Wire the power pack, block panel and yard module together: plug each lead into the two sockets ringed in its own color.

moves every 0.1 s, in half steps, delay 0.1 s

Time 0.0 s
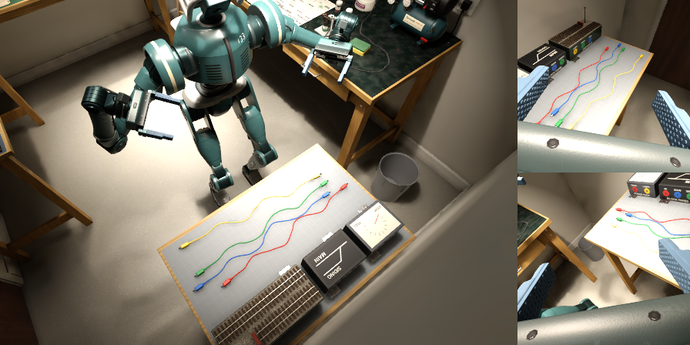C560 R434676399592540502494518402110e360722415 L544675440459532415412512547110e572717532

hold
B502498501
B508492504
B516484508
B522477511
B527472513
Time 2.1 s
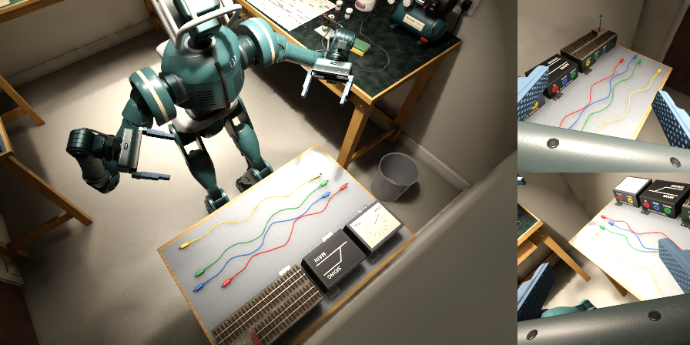C560 R437676366591540509502517402110e363723375 L543675415466532412409512539110e563717509

R502504497501504503460 L502504497502496501460
R506510492501508506460 L506510495506490502460
R510518482502514508460e483494508 L510518490509482504460
R514526476499522512460 L512528486514474505460
R518532471500526514460 L514534483515470506460
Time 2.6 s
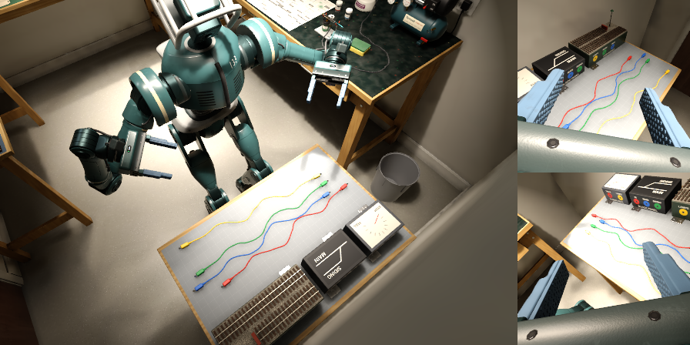C560 R438679363590545502493518402075e364724374 L544678413474536410405508530077e563716511

R519532469501526516462 L517534482515468506461
R517532468501528516500 L517534482518466505500
R516532470501528516500 L517534485518466505500
R516534470501528516500 L517536485517466507500
R516532470501528516500 L516536484517468507500
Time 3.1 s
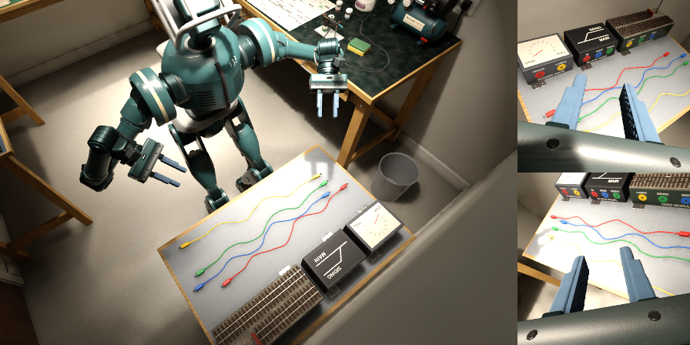C560 R443688354580557481466516407033e359719375 L549688409500550413400500500034e566710510

R518532471500528514500 L516536484517468507500
R516532470500528514500e490460486 L515536486518466505500
R515532471501526516500e494452481 L515534486518466505500
R515530471501526516500e490436479 L515534486517468507500
R513526475501526513500e488430482 L512532489515470506500
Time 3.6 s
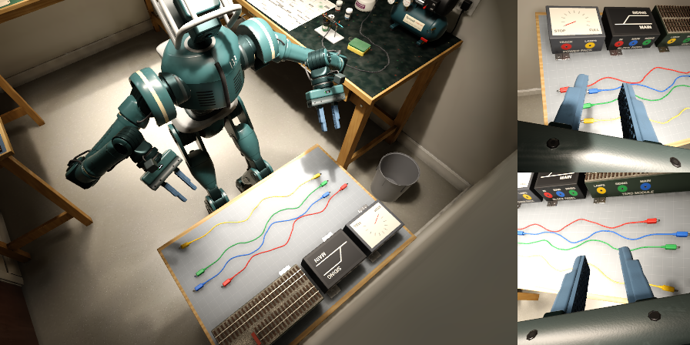C560 R448698346561569461439509421033e354704370 L554698404525565428406497465034e568709495

R510524478499522512500 L511528491514474505500
R509526477501522513500e513460475 L510526492514476505500
R509530472504526512500e541502465 L511530491515472506500e503486461
R512532472502528511500 L513532487514468505500e507468466
R515532471502530508500 L515530486509464504500e508466471
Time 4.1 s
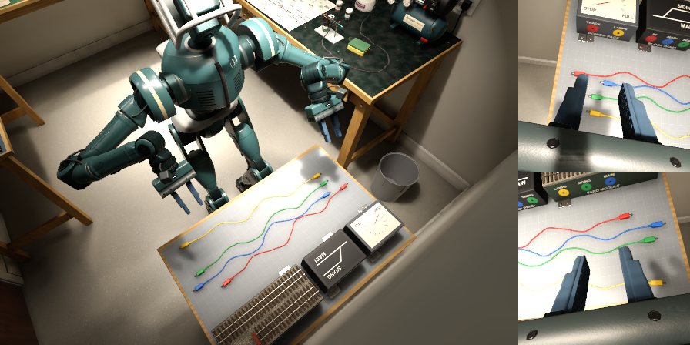C560 R451705339544575451423503436033e358696364 L556706402537574444418499443034e568708486

R519530469501532506500 L515530486505462503500e506468473
R520530468501534503500 L515528486502464501500e504470473
R520530468499534502500e554516478 L515526486500464500500e499472470
R519528469497534501500e545502480 L515526486500462500500e499470470
R519528469498536499500e544498482 L513526485500462500500e498470464
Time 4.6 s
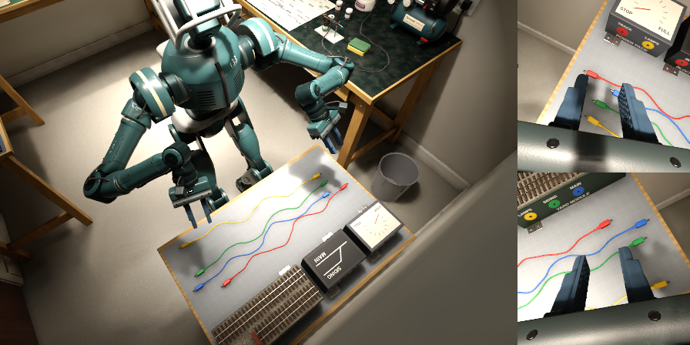C560 R457713330521576439406500466033e378705356 L561714397554577465446500416034e569698476

R520528468500536500500e546498483 L512526486500462500500e496472463
R520528468499534502500e547496484 L512526486500462500500e493472461
R519528469497534501500e546496486 L513526487500464500500e492472463
R518528471498536499500e545494487 L513528487500464500500e490472462
R518528471500536500500e547492488 L512526486500462500500e487472459
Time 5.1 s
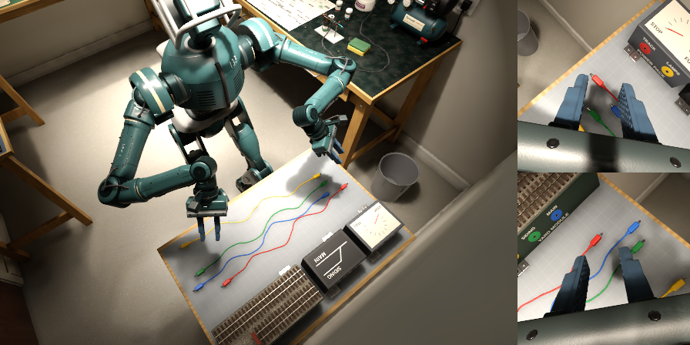C560 R462721321500576435400499500033e391704351 L565722394563576487479500402034e567690465

R519528469500534500500e548492490 L509526487500462500500e481472458
R519528469498534499500e549492492 L509526487500462500500e481474458
R519526472498534499500e551490493 L510526485500462500500e478476458
R519526472500534500500e552488495 L510526485500464500500e476478457
R519528472500534500500e554486496 L509526487500464500500e473480458
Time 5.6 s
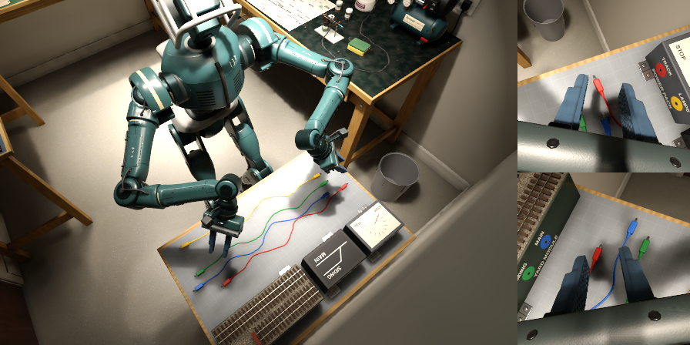C560 R467728314480575437405499530033e402702350 L567728390564576508512501401034e563684456

R519528472498534499500e554484498 L508526488499462502500e471482458
R518528474498536499500e559486502 L509526487497462501500e469484457
R517530475500534500500e560488505 L506530487498464499500e467490456
R516536480500534500500e559492509 L505534489500464500500e460498456
R509544487498534499500e554494510 L503542492500464500500e462512460
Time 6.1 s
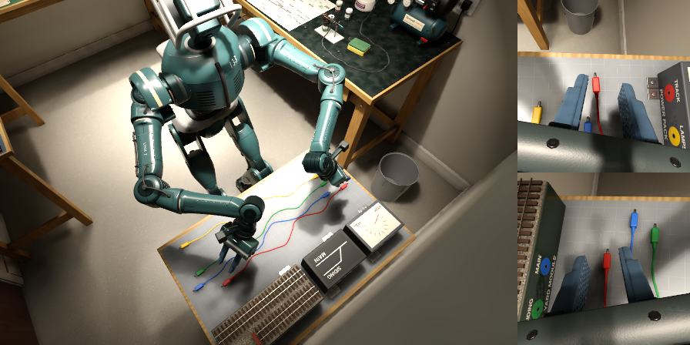C560 R473736306460575447420499560033e418698350 L570736387558576530546500411034e554680444

R503546495498530499500e541500511 L501546498500468500500e468526469
R500536500500520500500e528504509 L499538502500478500500
R499524502500512500500e515504506 L499524502500488500500
L497512501500494500500
hold
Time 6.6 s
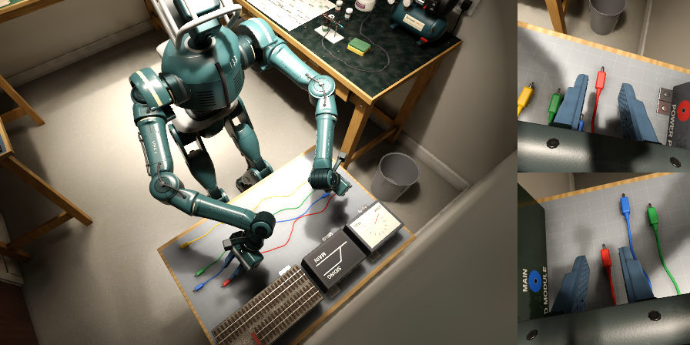C560 R473746305450575457434500575033e429698352 L570746386549576543565500424034e546685436

R500500500
L502498501
R498504499500500500492 L502502501500500500492
R498512496 L505512503
R497524493e502498501 L509526504498502499500
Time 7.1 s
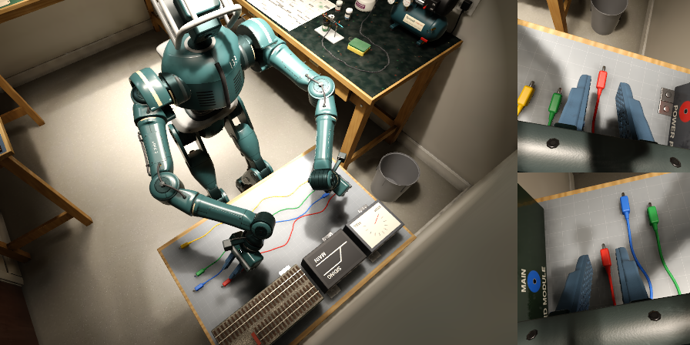C560 R473746305450575456434500575025e429698352 L570746387549576543565500424026e546685436

R494540491499498502500e501504503 L514540507
R492548490e502510504 L517550511
R492552490e503518507 L517552511
R492546490 L515548510499500502500
R492536490 L512538508
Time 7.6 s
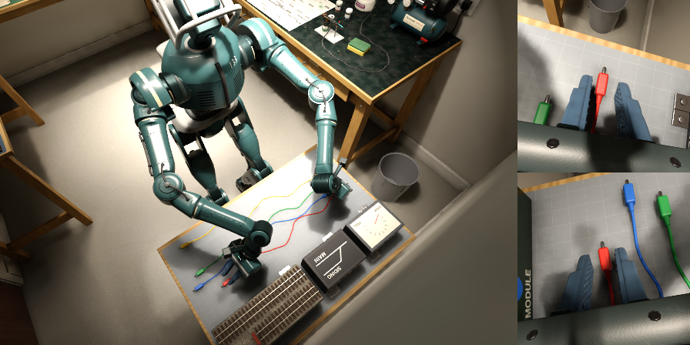C560 R471758302450574456434500575025e430701353 L574758389550576542565500424026e547691437

R493526493 L510528507
R496516495 L505516503
R497508498 L503508502
hold
hold
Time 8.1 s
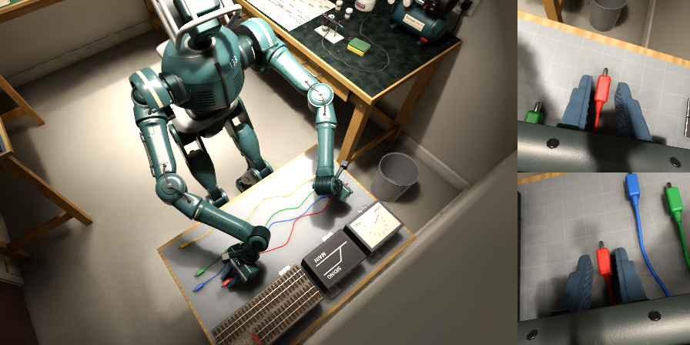C560 R470764301450574456434500575025e430704354 L576764390549576542565500424026e547694438

R500500500500500500475 L500500500500500500475
hold
hold
hold
hold
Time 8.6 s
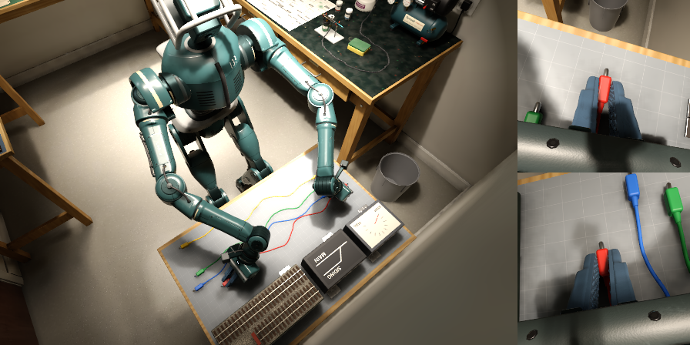C560 R470764301450574456434500575012e430704354 L576764391549576542565500424012e547695438

hold
R502492501500494500500 L500490500500506500500
R503482502500488500500 L500480500500512500500
R508470506500480500500 L500470500500520500500
R521466512500474500500 L501466498500530500500
R542472524500470500500 L505472493500534500500
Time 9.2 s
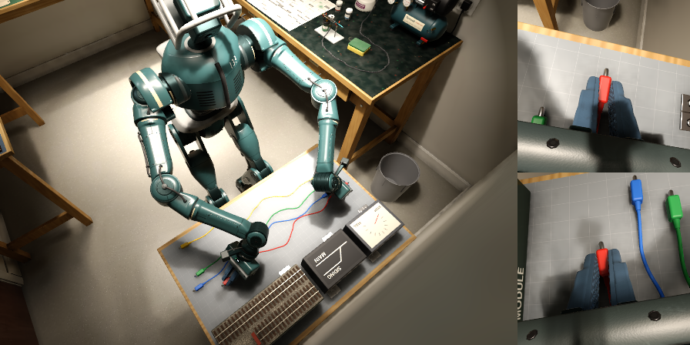C560 R471760302454574451427500568012e426702352 L576760390553576537557500418012e551691440

R561482535500468500500 L508482488500536500500
R572488540500466500500 L510488485500536500500
R575490542500466500500 L509490484500536500500
R575492542500466500500 L509490484500536500500
R577492543501466498500 L509492484500536500500
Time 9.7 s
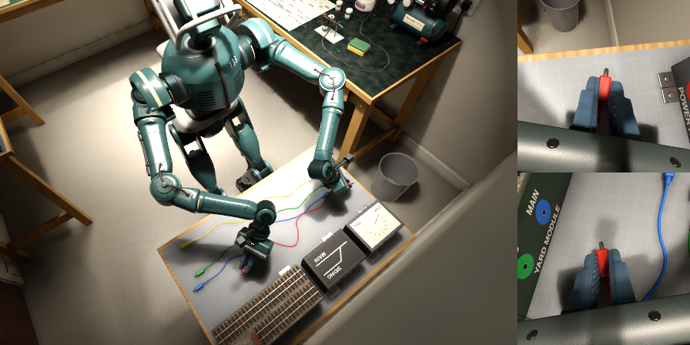C560 R489754312473574439408500540012e430699353 L578755387563576515523500403012e558684448

R577492543501466498500 L507492483500536500500
R575492542500466500500 L507492483498536499500
R577496543500466500500 L507494486498536499500
R576498545500466500500 L507496486500536500500
R576500545500466500500 L506500485500536500500
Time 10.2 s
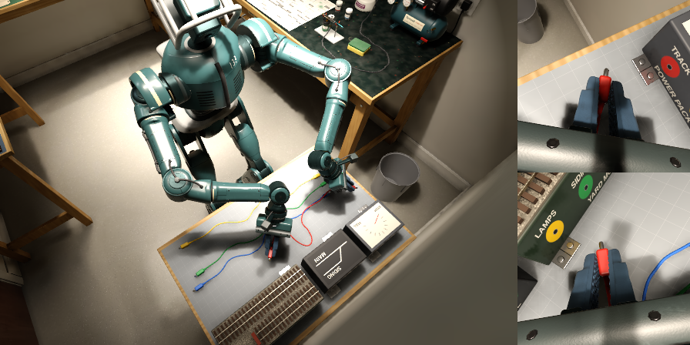C560 R508753323493575434401500511012e437699356 L580753383565576494492499400012e561681453

R579502544500466500500 L506502485500536500500
R579504547500466500500 L506504485500536500500e511490520
R577504548501466498500 L506504485500536500500
R578504546501466498500 L504502483500536500500
R578504546500466500500 L506502485500536500500
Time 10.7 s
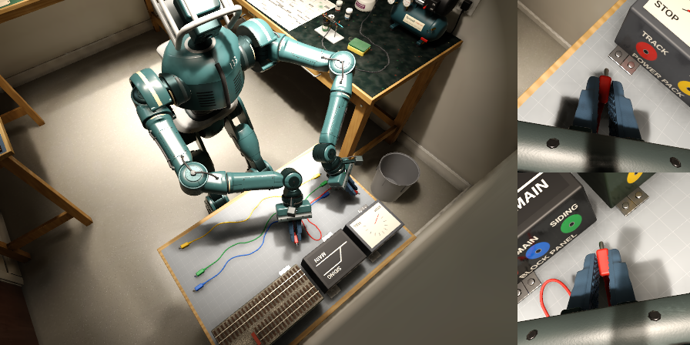C560 R530753337514575435402500479012e448699362 L581753379559576473458500409012e565679459

R574506544500466500500 L504504483500536500500
R569506537499466497500 L505506482498536499500
R555508518498468499500 L509508480498534499500
R542508499500470500500 L511510476500532500500
R526508491501478498500 L512508479500524500500e500498500
